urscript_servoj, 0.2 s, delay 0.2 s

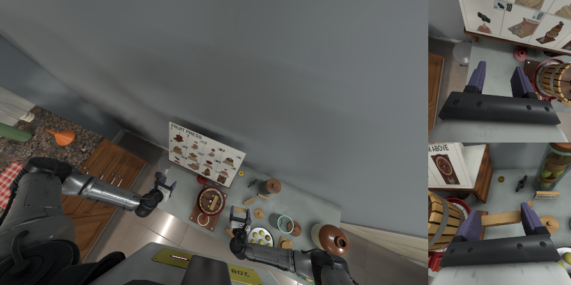R joints 5 33 -99 94 -60 -81 -62, 179 -141 157, 86 0 -51, 1 -100 0, 75. L joints 40 57 -123 122 -32 -64 -69, 242 259 241, 63 -13 -77, -21 -98 0, 50. Torso joints 680. Base. Head 11 69. Camera 215 11 1023, 36 7 -93, 19 -98 0
servoj([0.0837, 0.5714, -1.7214, 1.6491, -1.0465, -1.4193, -1.0839]) # right
rq_move(52) # right
servoj([0.7060, 1.0002, -2.1524, 2.1218, -0.5626, -1.1235, -1.1982]) # left
rq_move(119) # left
set_torso([0.680])
set_base([0.000, 0.000, 0.0000])
set_head([0.1951, 1.1994])

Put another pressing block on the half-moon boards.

servoj([0.2015, 0.6352, -1.8281, 1.8712, -1.0612, -1.2823, -1.3194]) # right
rq_move(78) # right
servoj([0.7077, 1.0021, -2.1524, 2.1253, -0.5609, -1.1245, -1.2005]) # left
set_torso([0.679])
